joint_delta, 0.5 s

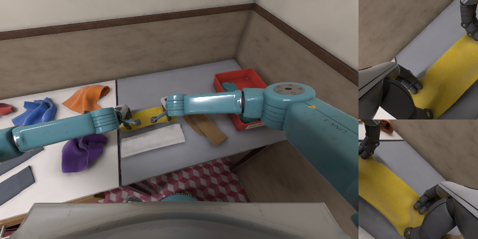R joints 76 7 -102 82 31 -59 80, 519 56 16, 2 4 -100, 96 29 3, 39, tips 14 19 124, 21 74 125, 4 74 125. L joints 55 51 -81 115 16 -74 89, 476 230 16, 4 -2 -100, -97 -25 -3, 43, tips 14 -18 124, 21 -76 125, 4 -76 125. Torso joints 294. Base. Head 0 57. Camera 142 0 556, 54 0 -84, 0 -100 0

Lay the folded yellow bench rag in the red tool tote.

R496498499493499504499482t502513498i500492499m500496499 L497498499494498505501483t501487498i500508499m500504499 B500500500
